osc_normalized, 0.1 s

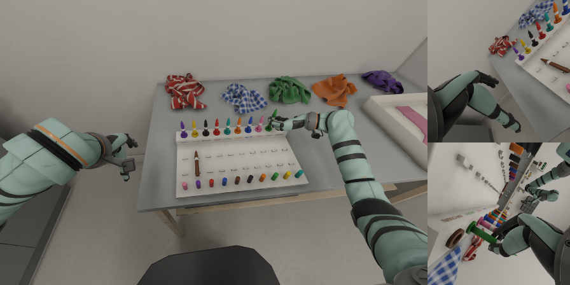R 582 -308 99, 85 40 -35, -42 91 3, 9, tips 12 27 105, 20 48 106, 5 48 105. L 399 169 177, 0 0 -100, -100 0 0, 81, tips 13 10 103, 18 -89 104, 3 -90 105. Base. Camera 152 -11 539, 61 -9 -79, -13 -99 2

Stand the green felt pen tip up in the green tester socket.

[-0.003, 0.003, -0.001, 0.000, 0.000, 0.000, 1.00, 0.000, 0.000, 0.000, 0.000, 0.000, 0.000, 0.000, 0.000, 0.000, 0.000, 0.000, 0.000, 0.000, 0.000, 0.000, -1.00, 0.000, 0.000, 0.000, 0.000, 0.000, 0.000, 0.000, 0.000, 0.000, 0.000, 0.000, 0.000]
